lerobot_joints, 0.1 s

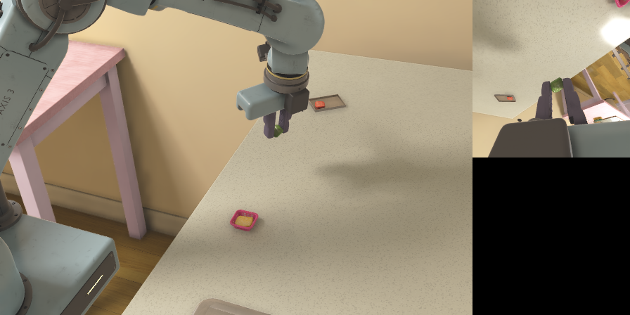R joints -31 30 14 88 -19 75 58, 446 367 99, -13 10 -99, -60 -80 0, 17. Torso joints 473. Base. Camera 719 -412 634, -34 74 -59, 92 38 -5
{"j1.pos": -30.9, "j2.pos": 30.3, "j3.pos": 14.0, "j4.pos": 88.3, "j5.pos": -18.7, "j6.pos": 75.1, "j7.pos": 58.1, "grip.pos": 24, "t1.pos": 472.7, "forward.pos": 0.0, "left.pos": 0.0, "turn_left.pos": 0.0}

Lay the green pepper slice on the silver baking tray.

{"j1.pos": -34.3, "j2.pos": 33.5, "j3.pos": 12.2, "j4.pos": 83.0, "j5.pos": -13.8, "j6.pos": 74.4, "j7.pos": 70.5, "grip.pos": 23, "t1.pos": 472.7, "forward.pos": 0.0, "left.pos": 0.0, "turn_left.pos": 0.0}
